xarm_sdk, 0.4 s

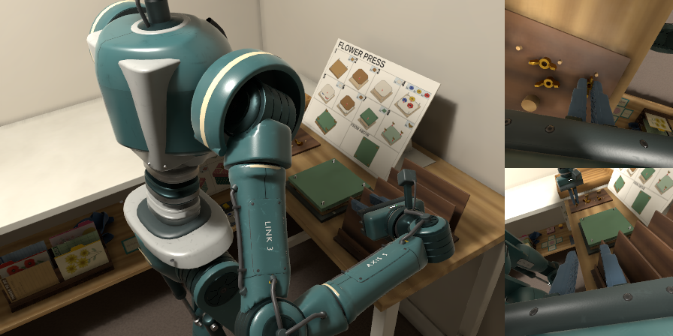R 267 -278 184, 31 87 -38, 94 -33 1, 32. L 376 208 30, 0 -1 -100, -100 6 0, 8. Base. Camera -291 -699 793, 45 66 -60, 79 -61 -9
right.set_servo_cartesian([267.0, -277.8, 183.7, 178.0, -67.9, 72.6])
right.set_gripper_position(245)
left.set_servo_cartesian([376.2, 208.1, 29.8, 179.8, -0.4, -93.6])
left.set_gripper_position(60)
base.move(0.0, 0.0, 0.0)

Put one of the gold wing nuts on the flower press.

left.set_servo_cartesian([376.1, 208.1, 28.0, 179.9, -0.4, -93.6])
left.set_gripper_position(0)
base.move(-0.1, 0.1, 0.0)
